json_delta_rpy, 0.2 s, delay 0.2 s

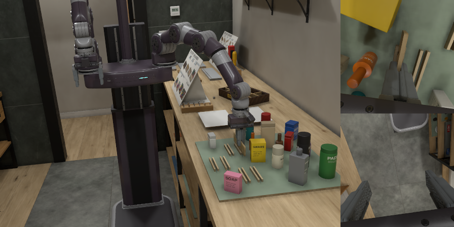R 308 -165 316, 0 0 -100, 0 100 0, 94. L 515 443 53, 1 0 -100, -1 -100 0, 5. Base. Camera 1865 36 705, -94 8 -34, 11 99 -7

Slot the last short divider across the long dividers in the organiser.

{"right": {"position": {"x": -0.4, "y": -0.3, "z": 0.1}}, "left": {"position": {"x": -33.2, "y": 0.8, "z": 27.3}, "rotation": {"roll": 0.3, "pitch": 0.1, "yaw": -2.2}, "grip": 0.00}}
